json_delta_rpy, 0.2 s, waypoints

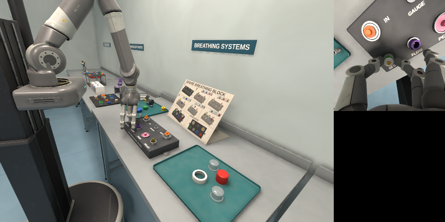R 399 61 78, 0 -2 -100, -34 -94 2, 23, tips 0 -25 175, 30 97 176, 0 21 178, -30 95 176. Base. Camera 355 -786 487, 26 88 -39, 96 -27 4

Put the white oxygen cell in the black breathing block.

{"arm": {"position": {"x": 0.2, "y": 0.0, "z": -0.5}, "grip": 0.05, "thumb": {"thumb_x": 0.0, "thumb_y": 3.5, "thumb_z": -1.5}, "index": {"index_x": 0.0, "index_y": 0.5, "index_z": -0.4}, "middle": {"middle_x": 0.0, "middle_y": -5.0, "middle_z": -1.5}, "ring": {"ring_x": 0.0, "ring_y": -0.1, "ring_z": 0.3}}}
